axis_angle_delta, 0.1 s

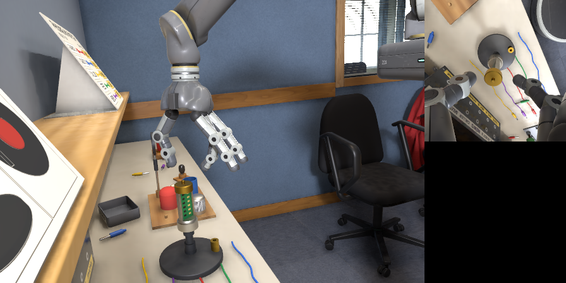R 628 2 239, 6 2 -100, -91 41 -5, 61, tips 0 -44 176, 30 117 163, 0 41 178, -30 116 164. Base. Camera 587 650 430, -2 -97 -23, -100 4 -8

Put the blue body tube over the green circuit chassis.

position: -1.6 -2.8 1.3; rotation: 0.01 -0.26 0.97 16.6; gripper: 6.2; thumb: 0.0 0.0 0.0; index: 0.0 0.7 -0.6; middle: 0.0 0.0 0.0; ring: 0.0 0.9 -0.7
base: 0.0 0.0 0.0
